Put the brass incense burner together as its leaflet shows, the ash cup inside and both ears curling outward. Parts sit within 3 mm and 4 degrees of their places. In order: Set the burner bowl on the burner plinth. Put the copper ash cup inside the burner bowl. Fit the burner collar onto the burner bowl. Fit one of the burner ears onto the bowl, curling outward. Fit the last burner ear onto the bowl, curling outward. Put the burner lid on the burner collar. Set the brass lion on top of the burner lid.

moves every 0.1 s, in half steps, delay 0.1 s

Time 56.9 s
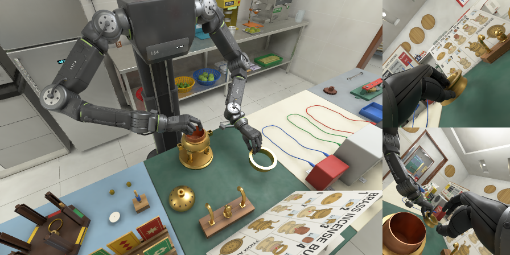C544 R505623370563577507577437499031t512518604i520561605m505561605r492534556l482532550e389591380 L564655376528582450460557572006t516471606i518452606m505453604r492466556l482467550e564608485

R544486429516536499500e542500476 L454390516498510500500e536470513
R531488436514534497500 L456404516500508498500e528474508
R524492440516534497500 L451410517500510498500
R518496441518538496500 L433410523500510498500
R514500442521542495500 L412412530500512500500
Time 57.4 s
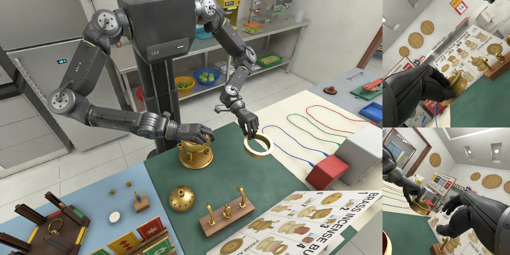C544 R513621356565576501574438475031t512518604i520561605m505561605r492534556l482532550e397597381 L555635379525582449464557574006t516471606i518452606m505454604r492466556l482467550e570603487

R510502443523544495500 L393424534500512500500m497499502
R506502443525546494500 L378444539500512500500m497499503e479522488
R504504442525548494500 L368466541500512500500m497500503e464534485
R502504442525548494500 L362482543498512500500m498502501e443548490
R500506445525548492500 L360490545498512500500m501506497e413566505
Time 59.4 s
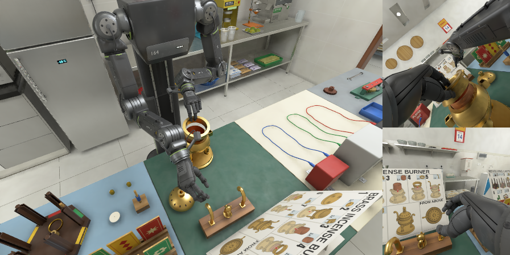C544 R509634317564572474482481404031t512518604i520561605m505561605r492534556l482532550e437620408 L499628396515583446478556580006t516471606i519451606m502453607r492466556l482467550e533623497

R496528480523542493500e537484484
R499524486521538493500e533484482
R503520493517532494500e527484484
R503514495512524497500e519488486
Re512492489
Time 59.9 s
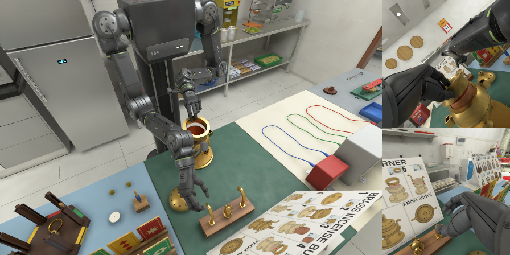C544 R509640312560573467454498411031t512518604i520561605m505561605r492534556l482532550e445617405 L499628396515583446478556580006t516471606i519451606m502453607r492466556l482467550e533623497

hold
hold
hold
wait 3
R497496505
hold
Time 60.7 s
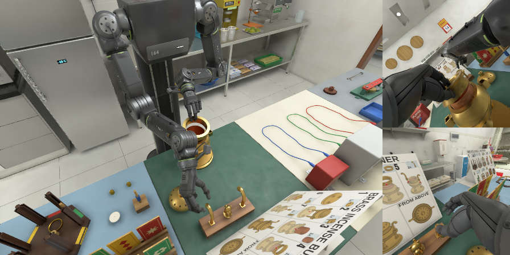C544 R509641312558574466450500413031t512518604i520561605m505561605r492534556l482532550e445616404 L499628396515583446478556580006t516471606i519451606m502453607r492466556l482467550e533623497

hold
R498498502
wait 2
L498498502496500499500
L497502503490500494500
L495504503483500489500
L492508502479500486500
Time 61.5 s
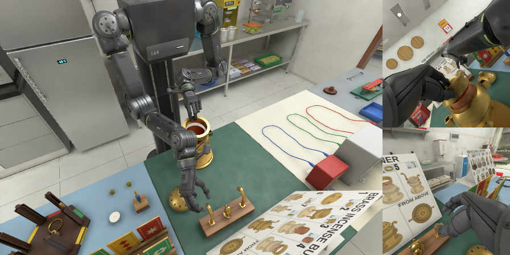C544 R509641312558574466450500413031t512518604i520561605m505561605r492534556l482532550e445616405 L499628396515582445478557579006t516471606i519451606m502453607r492466556l482467550e533623497

L490508502479500486500
L492510502483500489500
L493510504488500492500
L497510503
L498512502
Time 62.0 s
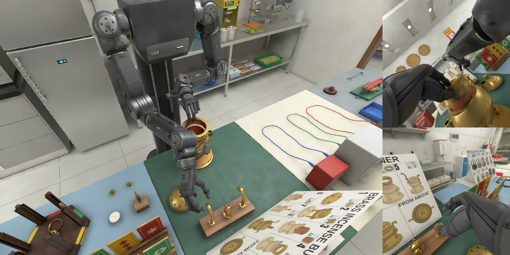C544 R509641312558574466450500413031t512518604i520561605m505561605r492534556l482532550e445616405 L498630396522573436483568572007t516471606i519451606m502453607r492466556l482467550e532623500

L498512502
L498512502
L498514502
L500514502
L500514502
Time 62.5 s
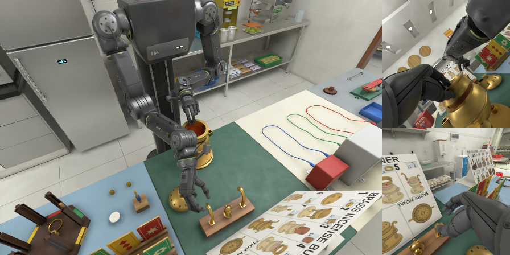C544 R509641312558574466450500413031t512518604i520561605m505561605r492534556l482532550e445616405 L498633396522573435483568571007t516471606i519451606m502452607r492466556l482467550e532623500

L500510502
L498508502
hold
hold
hold
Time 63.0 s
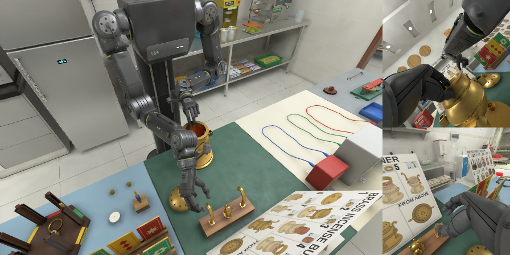C544 R509641312558574466450500413031t512518604i520561605m505561605r492534556l482532550e445616405 L498635396522573435483568571006t516471606i519451606m502453607r492466556l482467550e532623501

R502506500500508498500 Lt500494499i500504499m500502499
R504512499500516498500e513492495 Lt500499500i500501500m500501500
R508522498500524498500e520486489 L499492504t500501500i500499500m500499500
R511528495500530498500e522482481 L497484507t500502500i499499500m500499500
R513536493500528498500e525478474 L496474509t500502499i499498499m500498499
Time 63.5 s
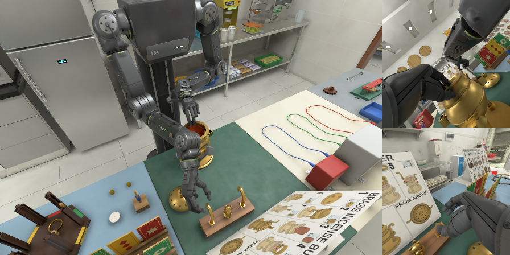C544 R510644311555573460442500419031t512518604i520561605m505561605r492534556l482532550e448615404 L498634396522573435483568571010t516472606i519449607m502451607r492466556l482467550e532622501

R515542493500524500500e524476468 L495468513t500503499i500498499m499498499
R514548491500516500500e520472463 L494456518t499506499i500494499m500493499
R515556486e520468459 L493448522t498510499i501490500m502489500
R513556487e520464459 L493446522t497511499i501489500m502488499
R512552487e522464460 L492454518t498507500m503492500
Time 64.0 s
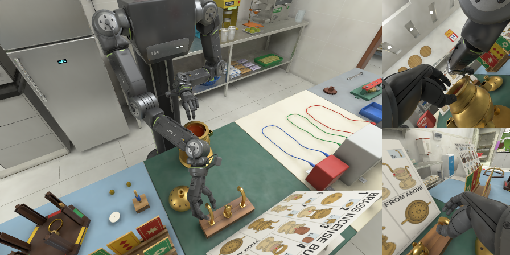C544 R513653309551573454433500426031t512518604i520561605m505561605r492534556l482532550e451611398 L497627399522573435483568571026t515480605i519442606m502442606r492466556l482467550e532622502

R510542490e526464468 L494470511t498503500
R508534490e527468474 Lt499500500i501499500m502499500
R505520495e521476483
hold
R498502500500500500500 L498498502
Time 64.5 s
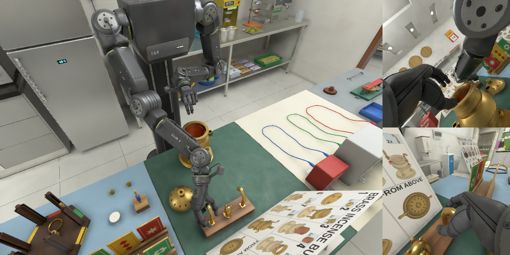C544 R515661307551573454433500426031t512518604i520561605m505561605r492534556l482532550e455605392 L497623401522573435484568571036t513485605i520436606m505437606r492466556l482467550e531622503

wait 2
R498498502
Rt501505500i498494500m498494500
Rt502514501i498492501m498491501
Ri499492501m498490501
Rt501509500i499491500m500491500
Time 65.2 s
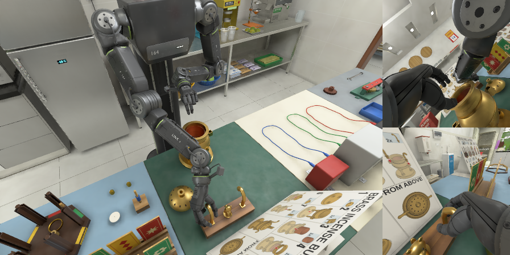C544 R515661307551573454433500426022t513523605i518557606m504556606r492534556l482532550e456604392 L497622401522573435484569571036t513485605i520436606m505437606r492466556l482467550e531622503

hold
Rt500504499i500496499m501494498
Rt499506498i500498499m500494498
Rt499509497i500497499
Rt499510496i500496498
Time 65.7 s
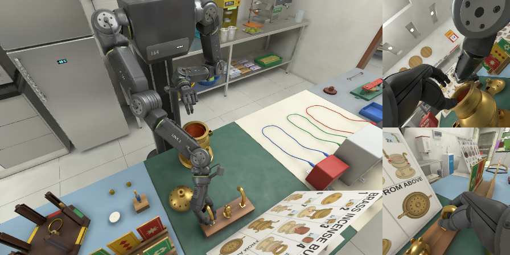C544 R515661307551573454433500426008t514530605i518549606m504550607r492534556l482532550e456604392 L497622401522573435484569571036t513485605i520436606m505437606r492466556l482467550e531622503

Rt499511496i500495498
Rt499513495i500495497
hold
hold
R498484502
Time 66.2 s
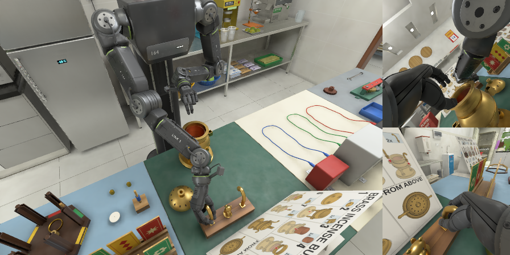C544 R515661307551573454433500426006t513531604i518548604m503551607r492534556l482532550e456604392 L497622401522573435484569571036t513485605i520436606m505437606r492466556l482467550e531622503

R498470502
R498452502
R495440505t498499501i500502502
R490438512500494500500t498493503
R486440521500488502500t498490504m500499500
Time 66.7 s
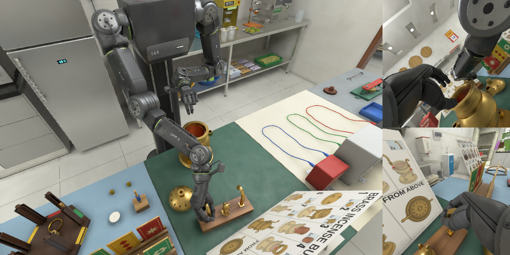C544 R515656307551573454433501426000t512536603i518546604m503548606r491534556l482532550e453606393 L497622401522573435484568571036t513485605i520436606m505437606r492466556l482467550e531622503

R480450537500476502500t498491502
R472456549499468504500t500497500m500498499e408538510
R465460563499458504500t501504498m500497498e389534508
R461460572499452506500t501506498e379528506
R464466567501456506500t500506498e395518507
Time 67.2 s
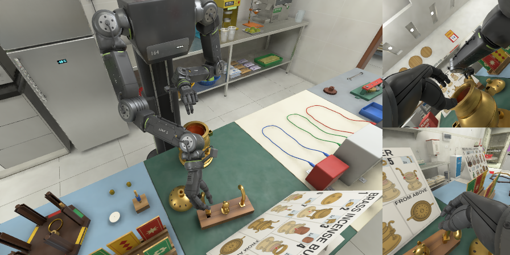C544 R511645314556574462444499417008t510526606i518548605m503546605r492534556l482532550e439613395 L497622401522573435484569571036t513485605i520436606m505437606r492466556l482467550e531622503

R476478548501470504500t500503499e431510503
hold
Rt500501500
hold
hold
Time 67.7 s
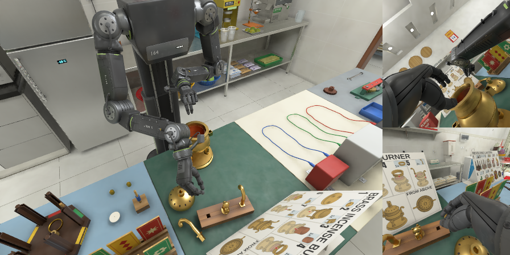C544 R507641323560575473461498408002t511532604i518548605m503545604r492534556l482532550e425616396 L497622401522573435484569571036t513485605i520436606m505437606r492466556l482467550e531623503

hold
hold
hold
R496482511499496496500t502496500i502502500m501505501 L515496493501496506500t500499500i500501500m500501500
R493464522498490492500t502491500i502508500m502511501 L533492481501492512500t500492499i500505499m500504499r500500499l500500499
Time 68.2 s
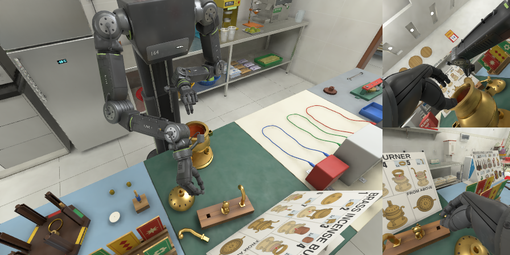C544 R507641323560575474462498408001t511532604i518548605m503545604r492534556l482532550e425616396 L497622401522573435484568571036t513485605i520436606m505437606r492466556l482467550e531623503

R486436538497482488500t502486500i502513500m502516501 L556490465500486520500t500498500i500502500m500502500r500499500l501500500
R482418549497476484500m501512500 L576488453502480526500i500501500m500501500r500500501
R479408554498474480500i500506500e428492497 L591490441503476530500r500500501e517504455
R481412553498474480500e431488495 L604492434503472534500e519502447
R485426544499478484500 L612496430502472536500e522500442
